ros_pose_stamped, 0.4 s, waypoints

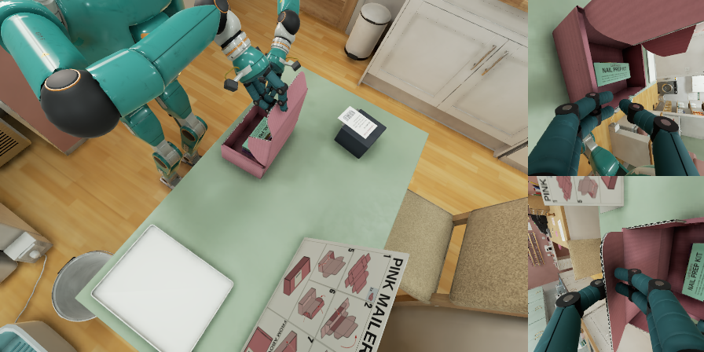R 539 -31 250, 76 3 -65, -65 -1 -76, 0, tips 0 -10 145, 12 6 146, -12 6 145. L 430 101 98, 19 -82 -55, -20 -58 79, 7, tips 0 13 146, 12 -12 147, -12 -10 146. Base. Camera 684 -423 717, -15 41 -90, 84 53 10
right_pose: {position: {x: 0.5390, y: -0.0307, z: 0.2504}, orientation: {x: -0.651, y: 0.633, z: -0.289, w: 0.304}}
right_gripper: {position: 0.0000}
right_thumb: {thumb_x: 0.0000, thumb_y: -0.0101, thumb_z: 0.1454}
right_index: {index_x: 0.0115, index_y: 0.0055, index_z: 0.1456}
right_middle: {middle_x: -0.0115, middle_y: 0.0057, middle_z: 0.1455}
left_pose: {position: {x: 0.4297, y: 0.1015, z: 0.0981}, orientation: {x: 0.878, y: -0.044, z: 0.130, w: 0.458}}
left_gripper: {position: 0.0070}
left_thumb: {thumb_x: 0.0000, thumb_y: 0.0131, thumb_z: 0.1458}
left_index: {index_x: 0.0115, index_y: -0.0122, index_z: 0.1466}
left_middle: {middle_x: -0.0115, middle_y: -0.0098, middle_z: 0.1461}
base: {forward: 0.0000, left: 0.0000, turn_left: 0.000}

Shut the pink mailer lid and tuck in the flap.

right_pose: {position: {x: 0.5764, y: -0.0298, z: 0.2150}, orientation: {x: -0.616, y: 0.599, z: -0.354, w: 0.369}}
right_thumb: {thumb_x: 0.0000, thumb_y: 0.0105, thumb_z: 0.1346}
right_index: {index_x: 0.0115, index_y: -0.0074, index_z: 0.1396}
right_middle: {middle_x: -0.0115, middle_y: -0.0073, middle_z: 0.1395}
left_pose: {position: {x: 0.4295, y: 0.1023, z: 0.0849}, orientation: {x: 0.879, y: -0.043, z: 0.126, w: 0.457}}
left_gripper: {position: 0.0296}
left_thumb: {thumb_x: 0.0000, thumb_y: 0.0132, thumb_z: 0.1454}
left_index: {index_x: 0.0115, index_y: -0.0118, index_z: 0.1464}
left_middle: {middle_x: -0.0115, middle_y: -0.0562, middle_z: 0.1496}
base: {forward: 0.0002, left: 0.0000, turn_left: 0.000}
